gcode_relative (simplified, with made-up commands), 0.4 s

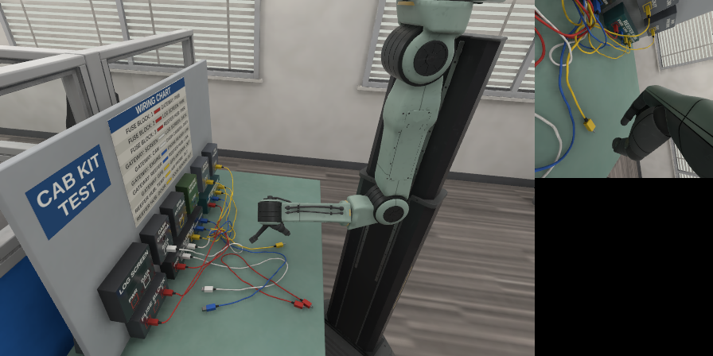R 152 -267 92, -54 22 -82, -37 -93 0, 16, tips 20 31 148, 21 81 150, 8 52 89, -13 49 80. Base. Camera 783 252 816, -61 -59 -53, -72 70 4

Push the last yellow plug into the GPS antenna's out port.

G91 G1 X0.3 Y0.5 Z0.4 A0.0 B0.0 C0.0 S16.1
M100 (base) 28.4 -0.7 -3.1
